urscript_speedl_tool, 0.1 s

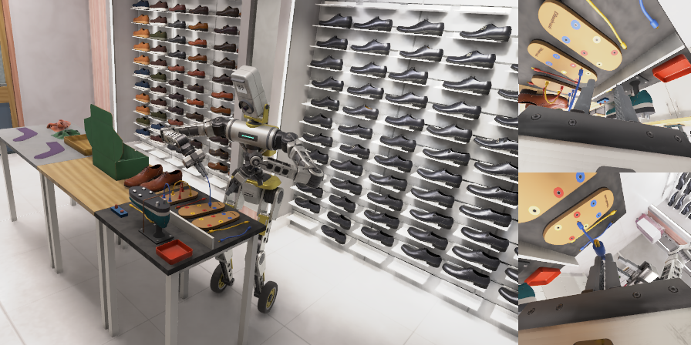R -210 716 1790, 65 66 -38, 74 -42 53, 5. L -70 743 1660, -53 85 4, -28 -13 -95, 33. Base. Camera 944, 3 36 93, 100 -10 0

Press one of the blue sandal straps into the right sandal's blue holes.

speedl(in_tool([0.078, -0.048, 0.135, -0.13, 0.04, 0.09]), a=5) # right
rq_move(255) # right
speedl(in_tool([0.027, -0.010, 0.163, 0.04, 0.04, 0.18]), a=5) # left
rq_move(179) # left
set_base([0.000, 0.000, 0.00])
